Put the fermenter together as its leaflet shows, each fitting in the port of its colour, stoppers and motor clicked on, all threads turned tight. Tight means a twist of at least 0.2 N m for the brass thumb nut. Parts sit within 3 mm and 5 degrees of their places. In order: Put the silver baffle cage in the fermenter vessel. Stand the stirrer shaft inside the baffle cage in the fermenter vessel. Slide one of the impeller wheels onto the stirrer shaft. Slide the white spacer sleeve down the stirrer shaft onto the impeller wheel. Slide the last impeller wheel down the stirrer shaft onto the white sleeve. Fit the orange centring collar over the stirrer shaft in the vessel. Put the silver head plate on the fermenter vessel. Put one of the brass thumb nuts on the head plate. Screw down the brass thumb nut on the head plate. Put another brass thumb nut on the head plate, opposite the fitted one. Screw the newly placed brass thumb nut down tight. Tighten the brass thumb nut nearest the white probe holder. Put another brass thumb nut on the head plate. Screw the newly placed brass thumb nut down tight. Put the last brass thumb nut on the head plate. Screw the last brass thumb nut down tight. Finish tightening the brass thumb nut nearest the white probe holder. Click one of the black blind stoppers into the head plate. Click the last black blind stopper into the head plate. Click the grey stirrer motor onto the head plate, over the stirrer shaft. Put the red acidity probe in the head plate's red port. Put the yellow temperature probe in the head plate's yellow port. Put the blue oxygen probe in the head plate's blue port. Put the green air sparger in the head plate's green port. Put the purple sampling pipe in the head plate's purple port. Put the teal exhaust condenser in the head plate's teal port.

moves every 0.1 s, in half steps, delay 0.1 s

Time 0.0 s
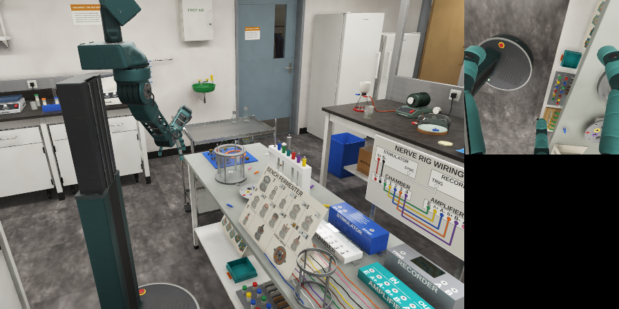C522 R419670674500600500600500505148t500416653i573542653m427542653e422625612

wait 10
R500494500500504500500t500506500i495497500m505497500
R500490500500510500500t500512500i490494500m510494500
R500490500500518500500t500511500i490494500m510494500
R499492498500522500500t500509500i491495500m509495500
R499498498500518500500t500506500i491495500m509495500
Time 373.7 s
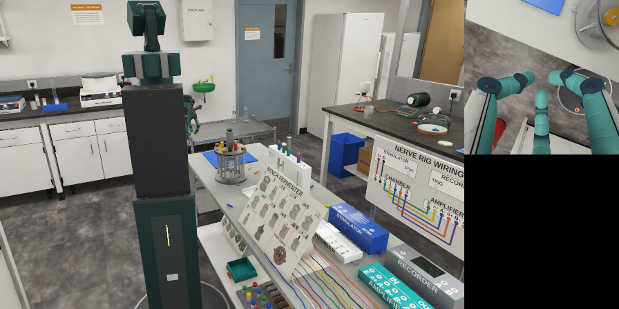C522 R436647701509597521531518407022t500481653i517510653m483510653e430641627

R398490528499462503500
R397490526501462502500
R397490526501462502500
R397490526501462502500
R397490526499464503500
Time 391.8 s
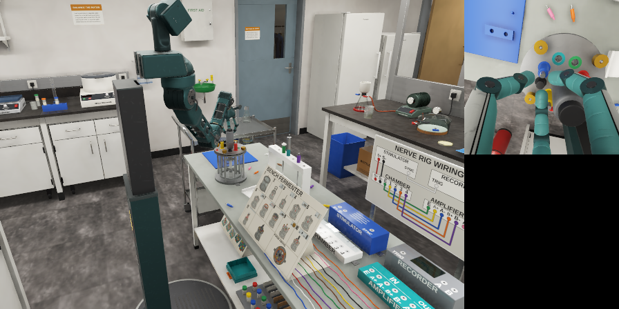C522 R496644700511598515508514401022t500481653i517510652m483510653e472630626

R546456514498500501500
R566460518
R586468517499500503500
R600476515499500503500
R608486509498500501500
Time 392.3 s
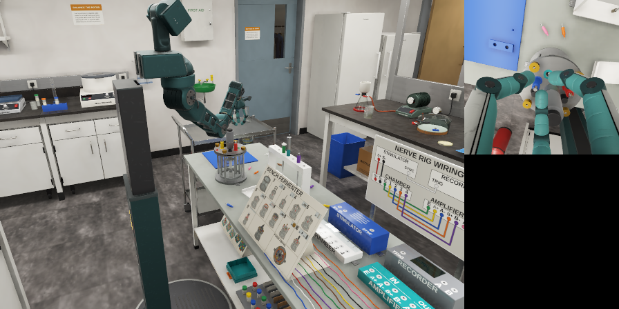C522 R515635704509599513508513401022t500481653i517510652m483510653e484618632

R611494501498500501500
R609502488
R609508477499500503500
R605516466
R601520457
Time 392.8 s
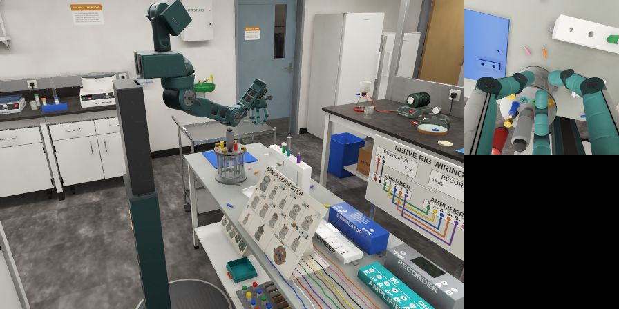C522 R544636700507599511508511401022t500481653i517510652m484510653e501604630

R593528445498500501500
R586532439
R578536432498500501500
R570538429
R554540437498500501500
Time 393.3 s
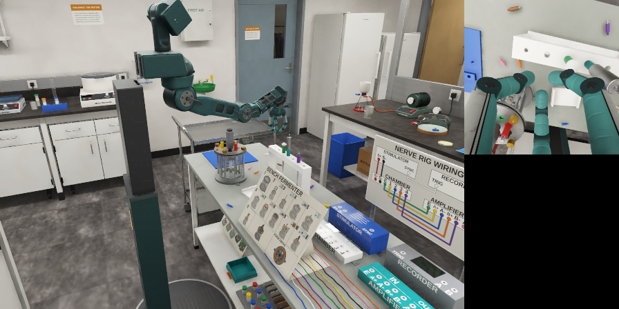C522 R566645684506599510508509401022t500481653i517510652m484510653e513599621

R536538450
R519532471
R506528488
R501516497500500500500
hold
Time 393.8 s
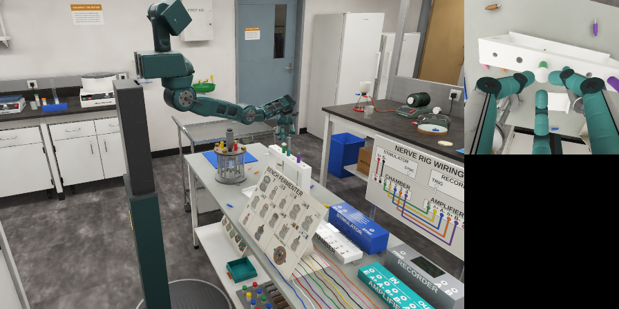C522 R571653677505599509508509401022t500481653i517510652m484510653e515599617

hold
hold
R498508501t500495500i504503500m495503500
R498518501t500493500i507504500m493504500
R498526501
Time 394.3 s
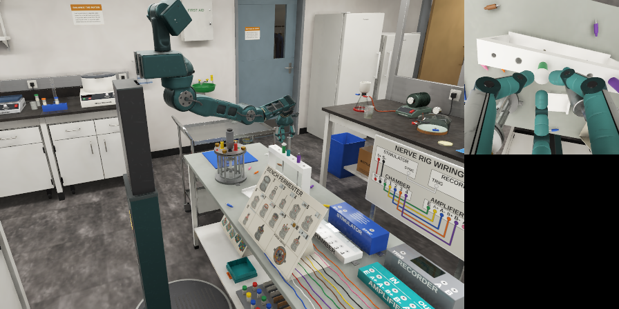C522 R571654676505599509508509401029t500477653i520511652m480511653e515600617

R500528500
R500526500i501501500
R500518500
hold
R500502500
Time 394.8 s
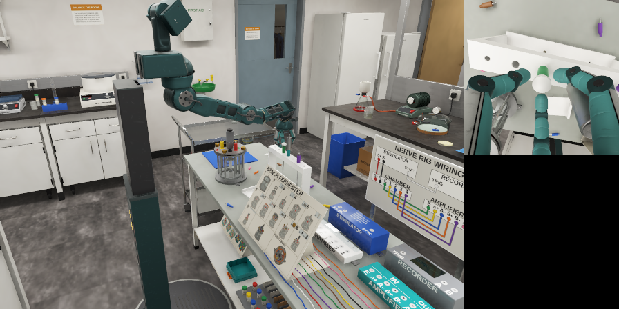C522 R571660677505599509508509401037t500474653i523513652m477513653e515599617

hold
hold
Rt500504500i498499500m503498500
Rt500506500i496497500m505497500
Rt500506500
Rt500506500i496497500m505497500
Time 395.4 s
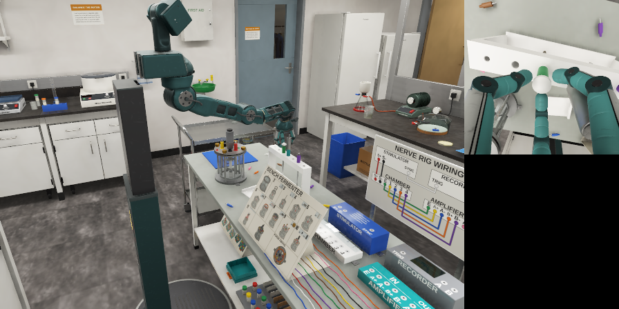C522 R571660677505599509508509401028t500479653i520512653m480511653e515599617

Rt500506500i496497500m505497500
Rt500506500i496497500m505497500
Rt500504498i495497498m505497498
Rt500512493i485491492m515491491
Rt500520488i476486484m524486483
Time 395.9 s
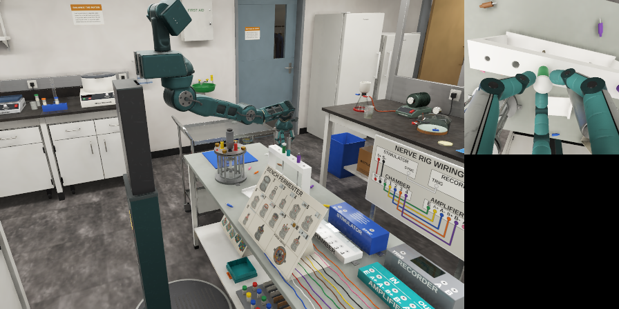C522 R571660677505599509508509401021t500483653i518510653m483510653e515599617

Rt500522487i474485482m527485481
R500498500t500521489
R500488500t500520489m526485483
R500474500
R500458500498500501500
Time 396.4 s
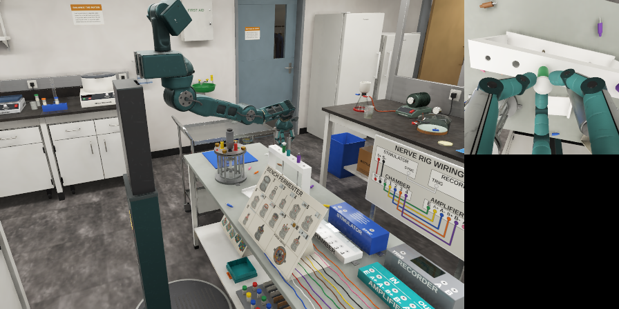C522 R571657677505599509508509401019t500484652i517510652m484509652e515600617

R500446500496500502500
R500436500
R500434500
R500448500
R499466498
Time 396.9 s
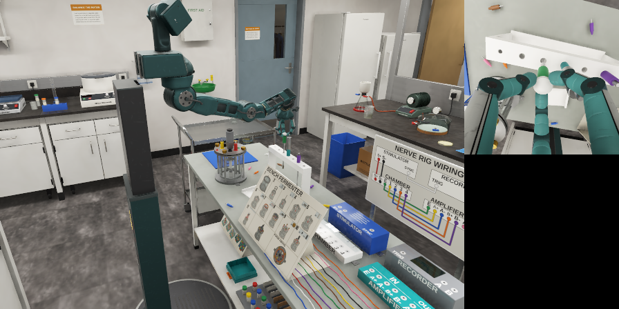C522 R571642677505600508508507401019t500484652i517510652m484509652e516596618

R499484498
hold
R500500500499500503500
hold
R500500500500500500500
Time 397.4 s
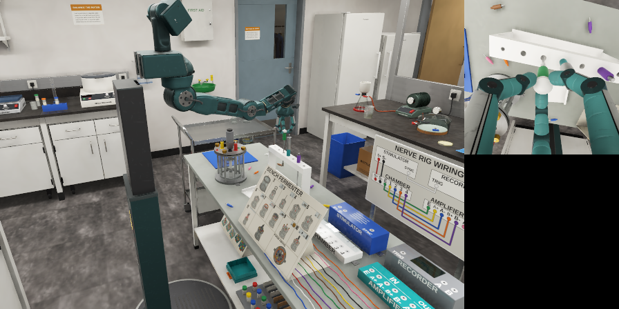C522 R571640677504600507508507401019t500484652i517510652m484509652e517594618

R500500500
R500498500
R500490500
R499482503
R499476503497500499500
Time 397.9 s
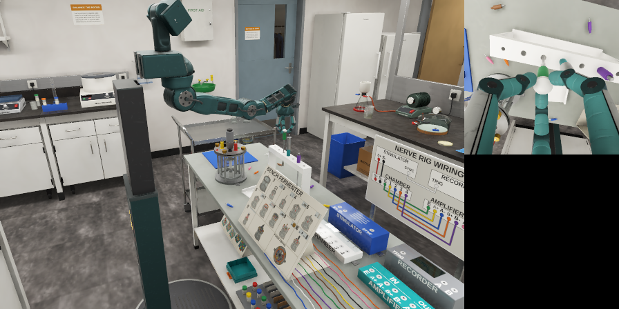C522 R571639677504600507508507401019t500484652i517510652m484509652e517593618

R499472503
R499474503
R500480500497500499500
R500482500
R500482500
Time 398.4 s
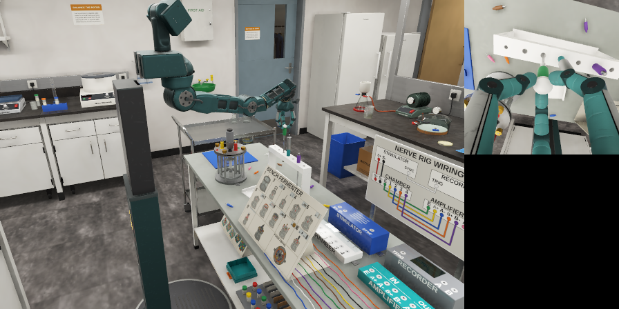C522 R571633677505600505508505400019t500484652i517510652m484509652e517590619

R500486500
R500488500
hold
hold
hold
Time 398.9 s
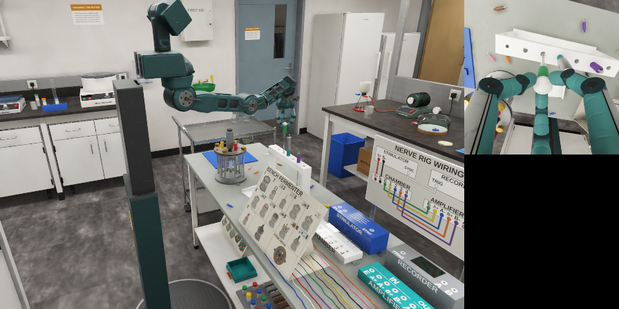C522 R571630677505600505508505400019t500484652i517510652m484509652e517588620

R500480500
R499458498
R500436500
R497428499
R488442503501498502500
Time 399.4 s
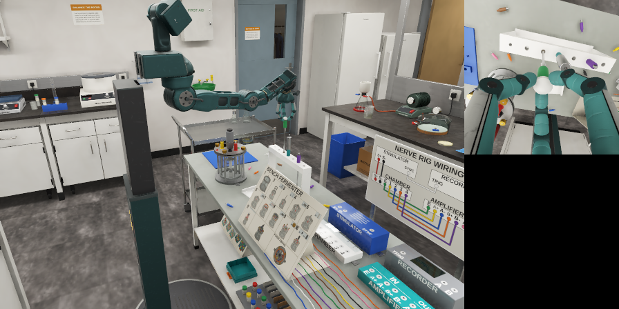C522 R571619677505600505508505400019t500484652i517510652m484509652e518582620

R475470507i474486483m527486482
R450496515498496501500
R425510524498494501500
R408518530499492503500
R404520530499490503500
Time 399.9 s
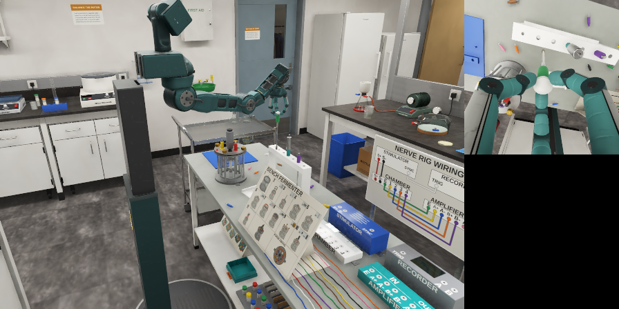C522 R556617682504600505512505401019t500484652i517510652m484509652e512593624

R411518527499490503500
R422516522499492503500t500519490i474486483m527486482
R447516514i474486483m527486482
R471516509498498501500i474486483m527486482
R488510503500498500500i474486483m527486482
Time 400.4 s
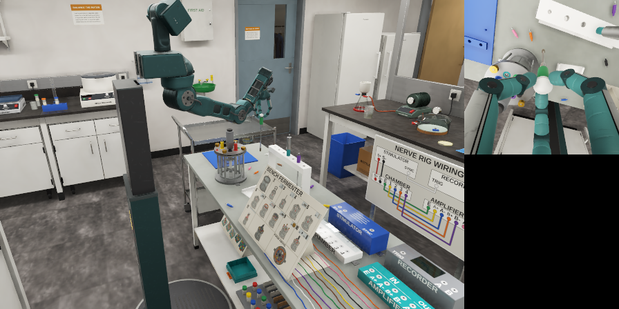C522 R539621687502600505518504402019t500484652i517510652m484509652e504603628

Ri474486483m527486482
Ri474486483m527486482
Ri474486483m527486482
Ri474486483m527486482
R500490500i474486483m527486482e500488500
R500474500i474486483m527486482e500472500
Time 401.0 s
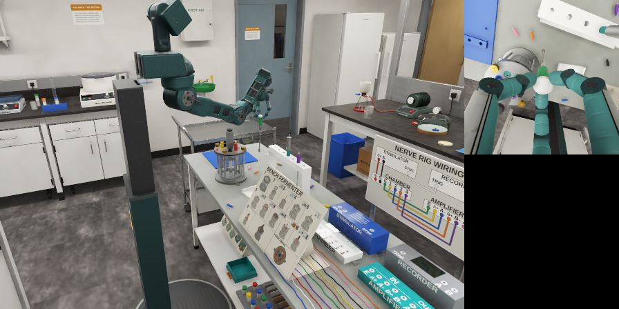C522 R538622687502600505519505402019t500484652i517510652m484509652e503603628

R500458500i474486483m527486482e500458500
R500450500i474486483m527486482e501450502
R500444500i474486483m527486482e504446503
R499446498i474486483m527486482e503450501
R500452500i474486483m527486482e501454502
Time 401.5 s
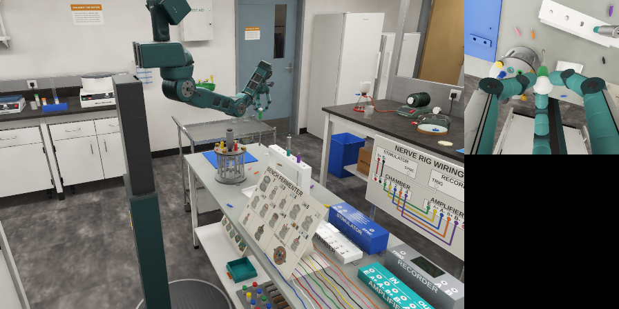C522 R539609687502600505519505402019t500484652i517510652m484509652e504590628

R500464500i474486483m527486482e500460500
R500480500i474486483m527486482e499474498
Ri474486483m527486482
Ri474486483m527486482
Ri474486483m527486482
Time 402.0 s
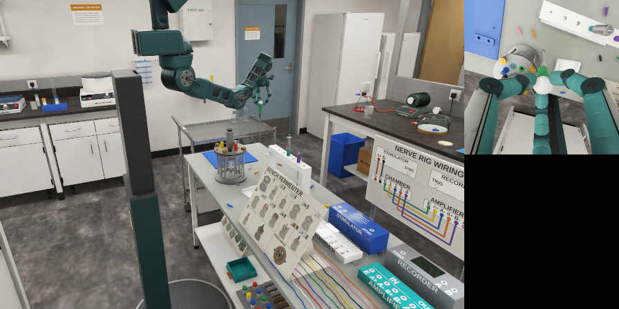C522 R538603687502600505519505402019t500484652i517510652m484509652e503585628

Ri474486483m527486482
Ri474486483m527486482
R489496501i474486483m527486482
R473496499500498500500i474486483m527487482
R445502501500494500500i474486483m527487482
